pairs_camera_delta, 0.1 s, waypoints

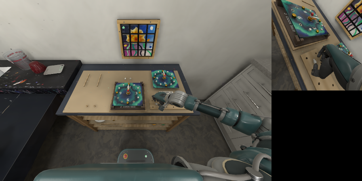R 160 98 685, 0 59 81, -55 -67 50, 15, tips 17 26 106, 17 68 107, 6 43 74, -10 40 66, -21 39 60. Base. Head 0 54. Camera 1454, 0 -59 -81

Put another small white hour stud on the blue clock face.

position x=+1 y=-1 z=+2 rotation rx=+0.2 ry=+7.3 rz=+10.4 grip=+1 thumb thumb_x=+0 thumb_y=+0 thumb_z=+0 index index_x=+0 index_y=+0 index_z=+0 middle middle_x=+0 middle_y=+0 middle_z=+1 ring ring_x=+0 ring_y=+0 ring_z=+0 little little_x=+0 little_y=+0 little_z=+0 | base forward=+0 left=+0 turn_left=+0.0
